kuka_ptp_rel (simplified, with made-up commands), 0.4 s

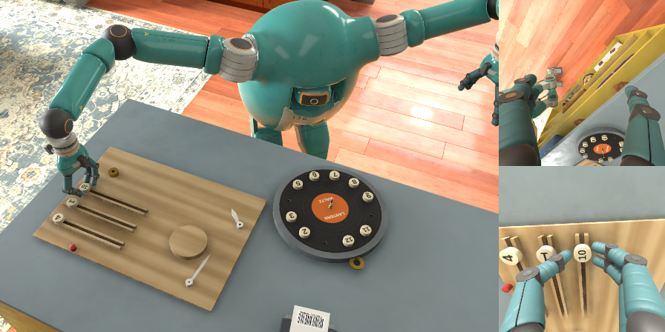R joints 121 131 -109 81 -75 82 9, 275 -710 35, 0 0 -100, -80 61 0, 29, tips 0 -24 145, 12 23 147, -12 23 147. L joints 137 112 -84 119 -65 105 38, 370 382 186, 0 0 -100, 100 -2 0, 126, tips 0 75 145, 12 -74 147, -12 -74 146. Torso joints 373. Base. Camera 1119 -456 986, -64 16 -75, 24 97 0

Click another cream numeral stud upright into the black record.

R: PTP_REL {A1 -0.03, A2 0.00, A3 -0.19, A4 0.06, A5 0.05, A6 -0.22, A7 0.00}
R: GRIP(18.6)
R: SET_thumb({thumb_x 0.0, thumb_y 4.7, thumb_z 0.0})
R: SET_index({index_x 0.0, index_y -4.9, index_z 0.1})
R: SET_middle({middle_x 0.0, middle_y -5.0, middle_z 0.1})
